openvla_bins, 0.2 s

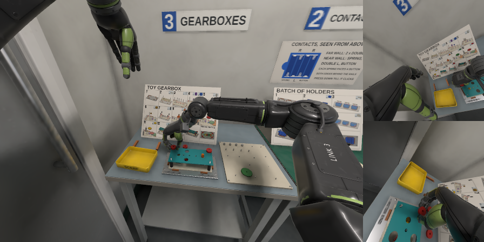R -36 113 578, 3 87 50, -93 -15 32, 17, tips 14 30 124, 23 61 125, 7 63 124, -10 43 56, -22 42 51. L -139 -143 367, 0 87 49, 10 49 -87, 96, tips 15 12 123, 21 -106 124, 4 -106 125, -13 -107 122, -28 -104 102. Base. Camera 445, 0 -87 -50

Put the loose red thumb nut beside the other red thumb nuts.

128 127 128 126 71 96 6 128 128 128 128 128 128 128 128 128 128 128 128 128 128 128 128 128 128 128 128 128 255 128 128 128 128 128 128 128 128 128 128 128 128 128 128 128 128 128 128
